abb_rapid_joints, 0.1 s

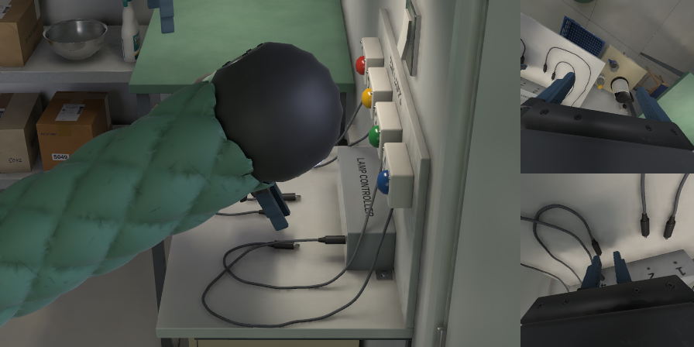R joints 122 15 -117 115 -92 74 -61, 681 69 48, 39 -16 -91, 39 92 0, 23. L joints -7 127 22 118 128 -83 36, 579 404 264, 0 0 -100, 0 100 0, 110. Torso joints 588. Camera 344 -971 789, 24 82 -52, 96 -29 -2
T_ROB_R: MoveAbsJ [121.8,15.0,-116.9,114.7,-91.8,73.5,-60.6], vmax, fine, tool0;
T_ROB_R: g_MoveTo 23.1;
T_ROB_L: MoveAbsJ [-7.4,126.9,22.3,118.3,127.7,-82.8,35.7], vmax, fine, tool0;
T_ROB_L: g_MoveTo 110.0;
Set_torso [588.0];

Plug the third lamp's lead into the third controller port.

T_ROB_R: MoveAbsJ [120.8,14.8,-117.6,115.0,-93.3,73.0,-59.5], vmax, fine, tool0;
